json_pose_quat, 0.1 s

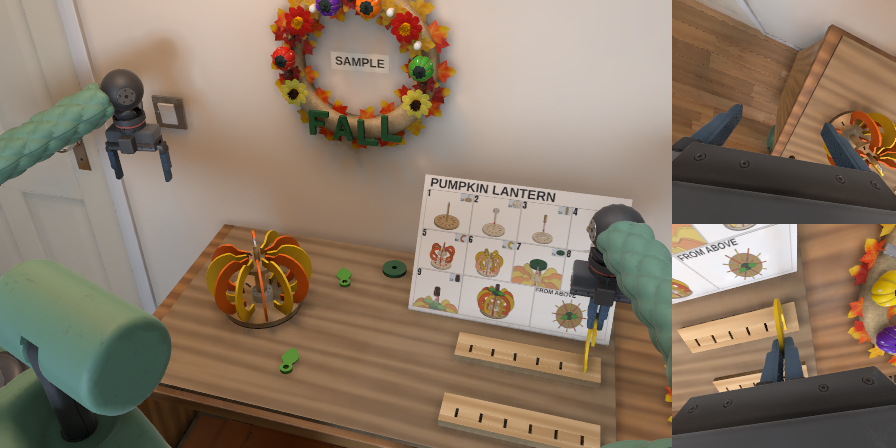R 825 -420 150, 0 0 -100, 29 -96 0, 4. L 639 574 265, 0 0 -100, 42 -91 0, 110. Camera -173 -580 1022, 66 49 -57, 57 -82 -5
{"right": {"position": [0.825, -0.420, 0.150], "rotation": [0.000, -0.989, -0.145, 0.001], "gripper": 0.004}, "left": {"position": [0.639, 0.574, 0.265], "rotation": [0.002, 0.976, 0.218, 0.001], "gripper": 0.110}}

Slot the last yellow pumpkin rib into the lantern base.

{"right": {"position": [0.825, -0.420, 0.162], "gripper": 0.000}}
